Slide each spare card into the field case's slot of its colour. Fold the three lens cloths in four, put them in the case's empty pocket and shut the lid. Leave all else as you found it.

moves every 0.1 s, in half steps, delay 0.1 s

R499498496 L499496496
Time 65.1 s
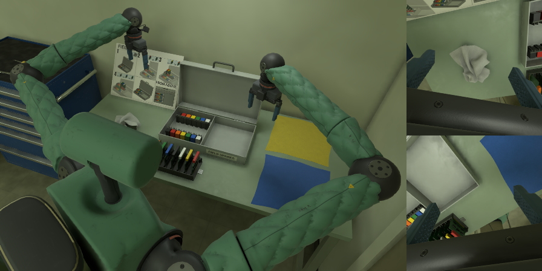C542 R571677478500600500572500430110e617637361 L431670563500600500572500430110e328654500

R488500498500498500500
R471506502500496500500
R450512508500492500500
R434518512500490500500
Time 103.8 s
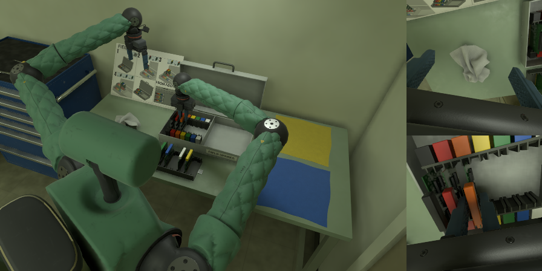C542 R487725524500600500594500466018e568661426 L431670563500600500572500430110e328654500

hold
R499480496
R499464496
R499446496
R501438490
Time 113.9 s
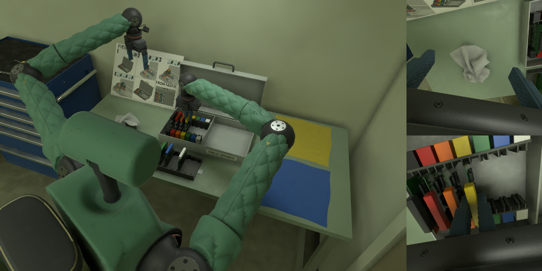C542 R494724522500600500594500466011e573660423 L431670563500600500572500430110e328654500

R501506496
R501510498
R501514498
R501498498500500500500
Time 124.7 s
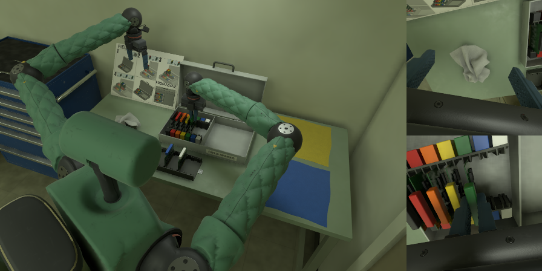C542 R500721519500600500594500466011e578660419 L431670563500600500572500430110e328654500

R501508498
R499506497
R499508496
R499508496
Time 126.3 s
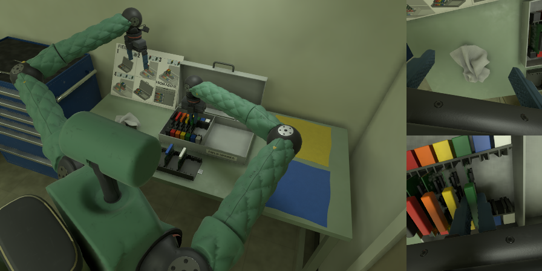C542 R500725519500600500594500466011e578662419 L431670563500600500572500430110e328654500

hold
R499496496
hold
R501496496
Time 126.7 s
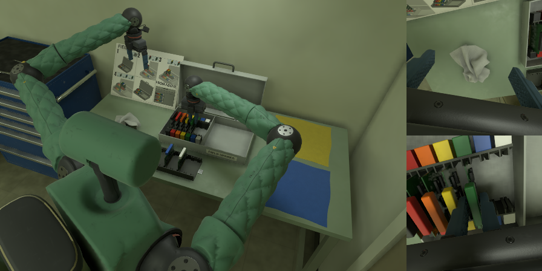C542 R500725519500600500594500466018e578662419 L431670563500600500572500430110e328654500

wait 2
R499494497
R499480497
R499464497
R499448496
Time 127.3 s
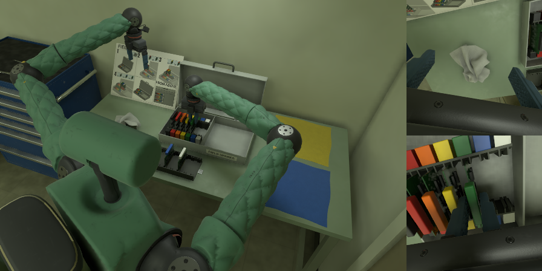C542 R500724519500600500594500466018e578662419 L431670563500600500572500430110e328654500

R497438490
R489442473
R479454452
R470476436
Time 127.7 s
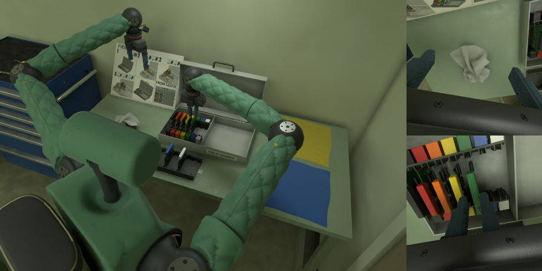C542 R499714517500600500594500466018e579656418 L431670563500600500572500430110e328654500

R467488431
R464496428
R464498428
R466498428
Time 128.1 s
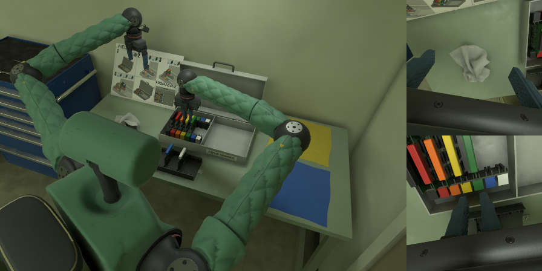C542 R492711504500600500594500466018e582654414 L431670563500600500572500430110e328654500

R464498428e503498497
R464496428e501494498
R464496428
R464496428
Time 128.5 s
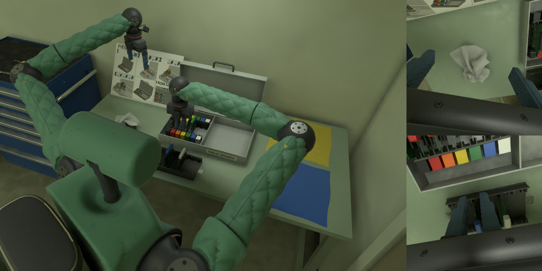C542 R485711490500600500594500466018e585651412 L431670563500600500572500430110e328654500

R466498428
R465500426
R467504431
R473516446
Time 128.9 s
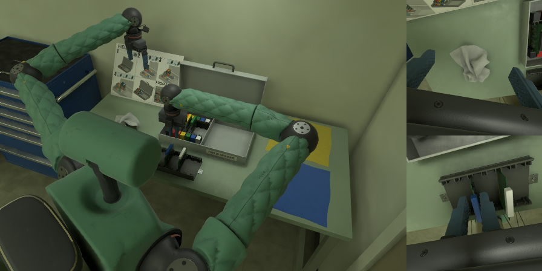C542 R478711476500600500594500466018e586650411 L431670563500600500572500430110e328654500

R483530464
R492536482
R497532490
R499518496
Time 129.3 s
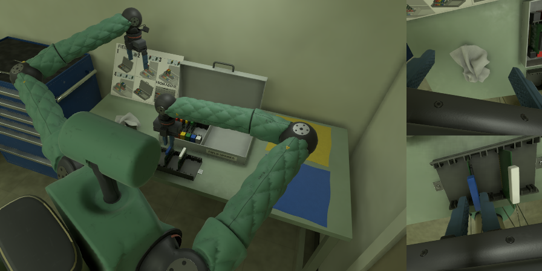C542 R474717468500600500594500466018e586652411 L431670563500600500572500430110e328654500

hold
R501496498
hold
hold
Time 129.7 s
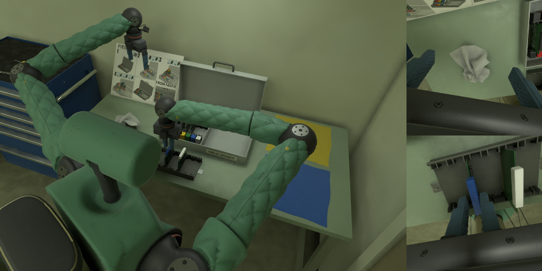C542 R474719468500600500594500466018e586654411 L431670563500600500572500430110e328654500

hold
R501506498
R499514496e496506505
R499518496e495512507
R501516496e495514507
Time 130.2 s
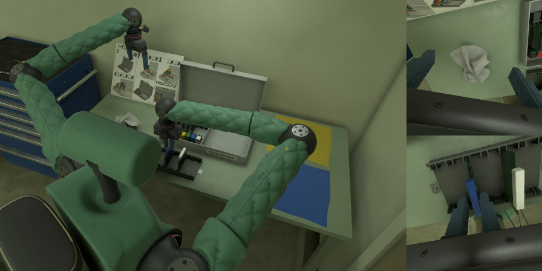C542 R474721468500600500594500466018e586654411 L431670563500600500572500430110e328654500

R501518498
R501518498
hold
hold
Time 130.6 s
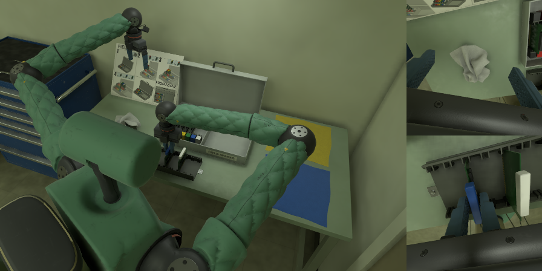C542 R474725468500600500594500466018e586656412 L431670563500600500572500430110e328654500

hold
hold
R499498496500500500482
hold
hold
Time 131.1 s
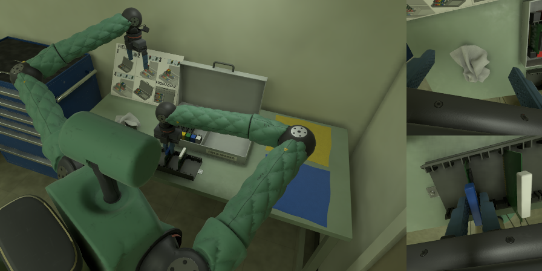C542 R474725468500600500594500466018e586656412 L431670563500600500572500430110e328654500

hold
hold
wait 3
R501482498
R501466498
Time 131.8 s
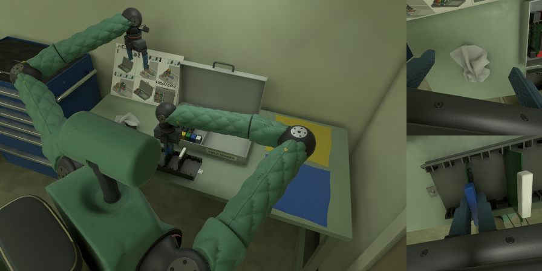C542 R474725468499600500594500466011e586657412 L431670563500600500572500430110e328654500

R501448498
R501438496
R501430496
R501424498
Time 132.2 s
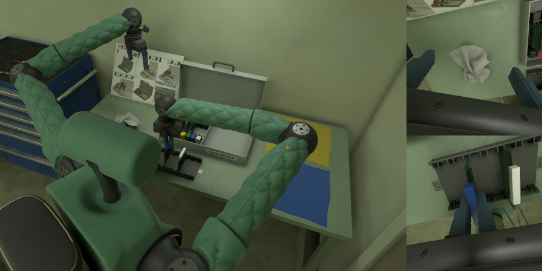C542 R474715468500600500594500466011e586652411 L431670563500600500572500430110e328654500

R501424503501500498500
R507426509
R518446526
R531464543e498494499
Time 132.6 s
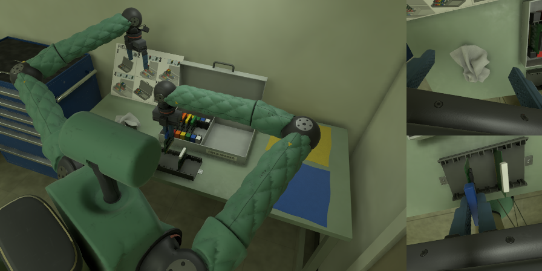C542 R475700469501600500594499466011e585645409 L431670563500600500572500430110e328654500

R538482554e497502503
R542492560
R540498561
R540498561
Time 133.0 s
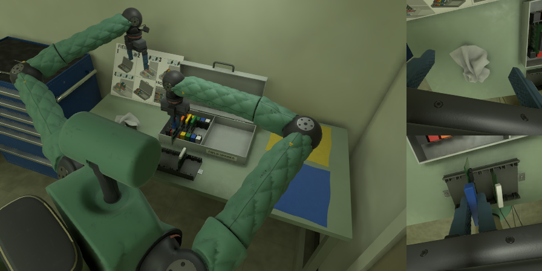C542 R483698481500600500594499466011e586643408 L431670563500600500572500430110e328654500

R540496559
R541496557
R540496559
R542498560
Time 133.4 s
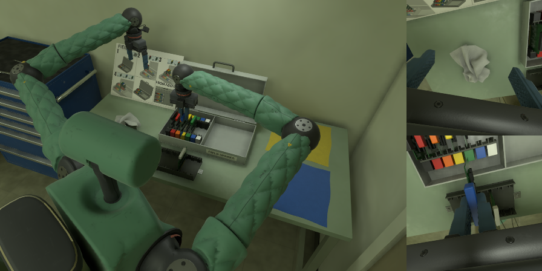C542 R491697494500600500594500466011e586646409 L431670563500600500572500430110e328654500

R540498559
R540498559
R540498559e477508522
R539502557
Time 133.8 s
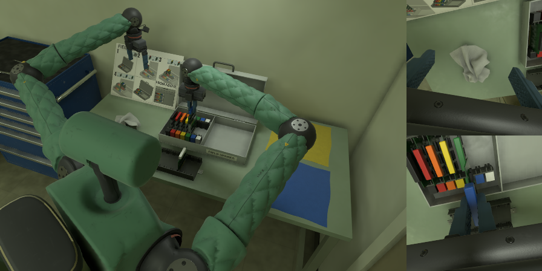C542 R499698507501600500594499466011e584648412 L431670563500600500572500430110e328654500

R534518548
R525538537
R516550521
R507548505
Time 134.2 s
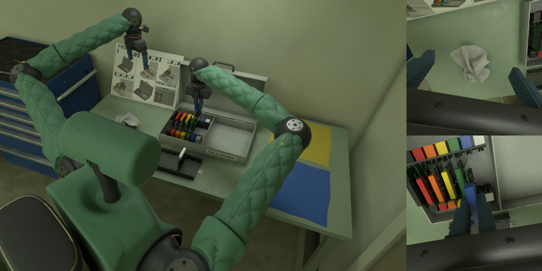C542 R506703517501600500594499466011e582651414 L431670563500600500572500430110e328654500

R501542496
R499530496
R499514497
hold
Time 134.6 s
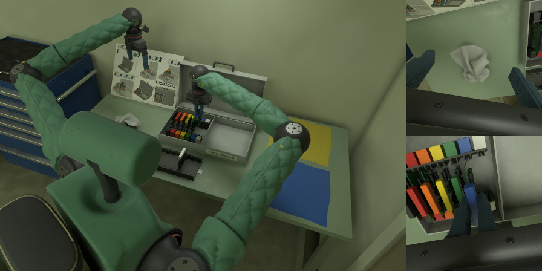C542 R506712517501600500594499466011e582656415 L431670563500600500572500430110e328654500

hold
hold
R501500496
R501504496
R499506496
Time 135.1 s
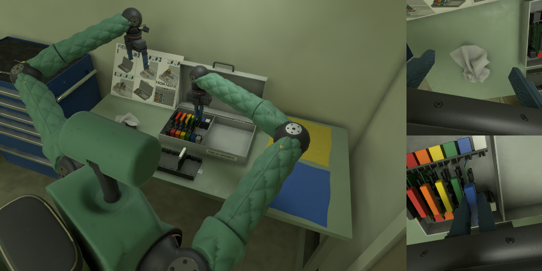C542 R506713517501600500594499466011e582656415 L431670563500600500572500430110e328654500

R499508497
R499508497
R499508496
R499508496
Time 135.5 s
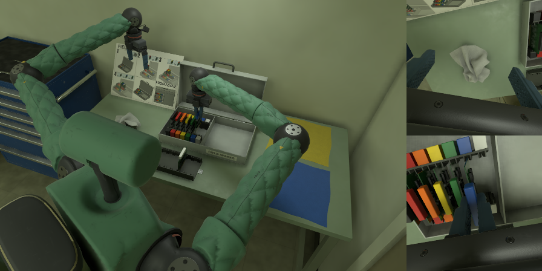C542 R506715517501600500594499466011e582657415 L431670563500600500572500430110e328654500

R501508496
R501508498
R501508498
R499508497
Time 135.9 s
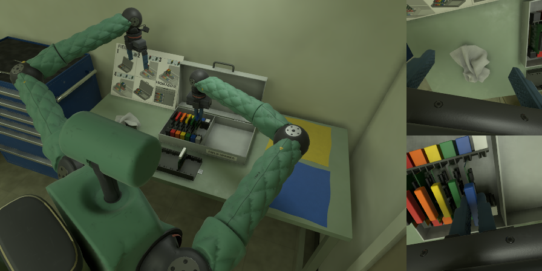C542 R506717517501600500594500466011e583659415 L431670563500600500572500430110e328654500

R499508496
R501508496
R501508496
R501508498
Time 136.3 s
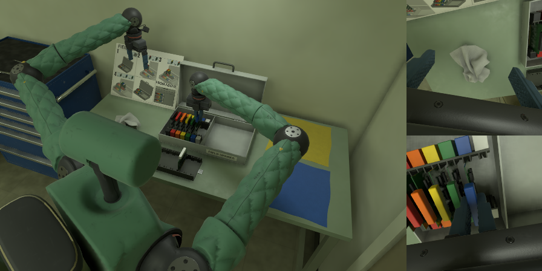C542 R506720517501600500594499466011e583660415 L431670563500600500572500430110e328654500

R499508497
R499508496499502502500
R499508496
R501508496500500500500
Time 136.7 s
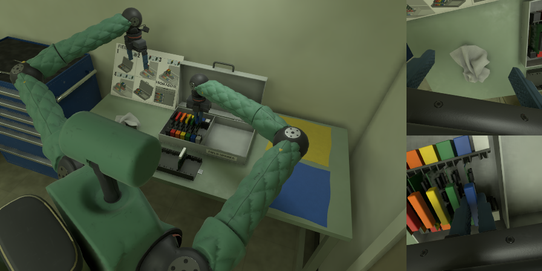C542 R506722517500600500594500465011e583661416 L431670563500600500572500430110e328654500

R501508498
R499508497
R499508497
R499508496
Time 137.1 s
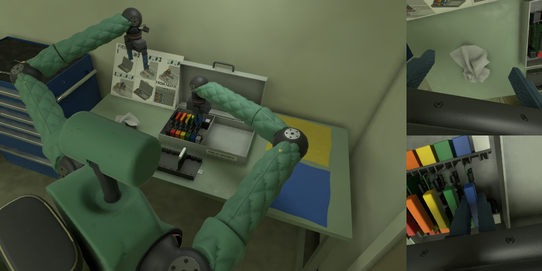C542 R506724517500600500594500465011e583663416 L431670563500600500572500430110e328654500

R501508496
R501508496
R501512498
R501496498
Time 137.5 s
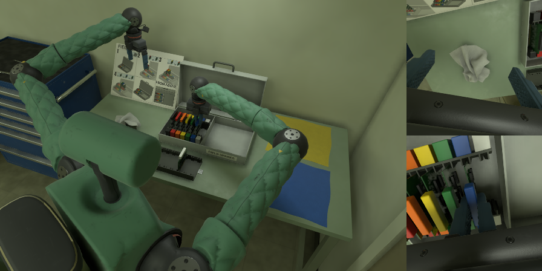C542 R506725517500600500594500465011e583664416 L431670563500600500572500430110e328654500

hold
hold
hold
hold
